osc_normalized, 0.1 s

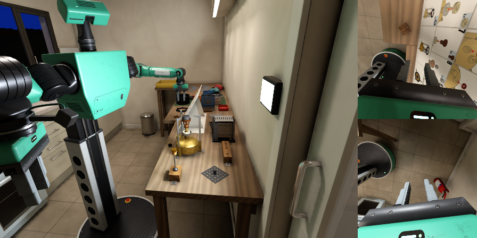R 424 -551 326, 0 -1 -100, 61 -79 1, 34. L 266 622 183, 0 -1 -100, 99 15 0, 36. Base. Camera 789 -705 566, -36 86 -36, 93 37 -5

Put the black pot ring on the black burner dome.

[0.000, 0.000, 0.000, 0.000, 0.000, 0.000, 0.38, -0.080, 0.130, -0.056, -0.002, -0.003, 0.139, 0.35, 0.000, 0.000, 0.000]
